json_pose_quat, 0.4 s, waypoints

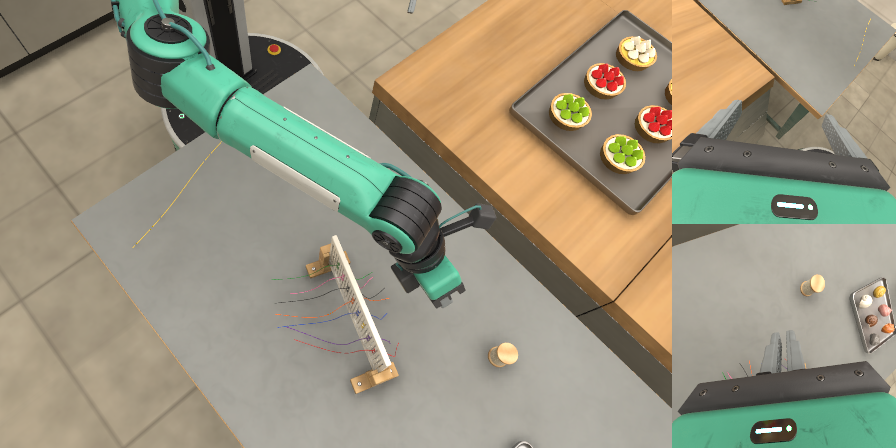R 902 -328 113, 48 13 -87, 84 -36 41, 8. L 451 27 135, 39 -65 -65, -84 -55 4, 110. Camera 883 -610 828, -22 32 -92, 72 70 7
{"right": {"position": [0.902, -0.328, 0.113], "rotation": [0.087, 0.788, 0.558, 0.243], "gripper": 0.008}, "left": {"position": [0.451, 0.027, 0.135], "rotation": [0.214, 0.803, -0.426, 0.357], "gripper": 0.110}}

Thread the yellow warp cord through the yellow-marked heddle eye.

{"right": {"position": [0.763, -0.325, 0.145], "rotation": [0.014, 0.765, 0.595, 0.246], "gripper": 0.009}, "left": {"position": [0.451, 0.026, 0.135]}}
